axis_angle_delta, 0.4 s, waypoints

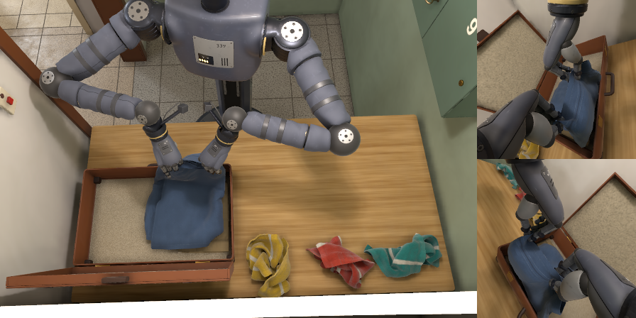R 418 -80 244, -4 -3 -100, 80 60 -5, 0, tips 18 42 123, 22 55 127, 3 50 127, -13 47 122, -28 87 110. L 403 36 245, 0 0 -100, -84 55 0, 0, tips 13 -37 122, 21 -48 125, 4 -44 124, -12 -46 122, -28 -49 109. Base. Camera 795 226 1402, -34 -9 -94, -19 98 -2

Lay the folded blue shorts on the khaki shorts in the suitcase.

right position: 11.2 2.3 -9.6; rotation: -0.40 0.56 -0.73 8.9; thumb: 0.4 3.7 -2.4; index: -0.3 -3.0 -1.5; middle: 0.2 -1.5 -1.0; ring: 0.0 0.1 0.0; little: 0.0 0.1 0.0
left position: 12.3 2.5 -9.5; rotation: -0.02 0.14 -0.99 3.2; thumb: 0.7 -3.4 -1.9; index: -0.4 2.5 -1.4; middle: 0.1 1.0 -0.6; ring: 0.0 0.0 0.0; little: 0.0 0.0 0.0
base: 0.0 0.0 0.0
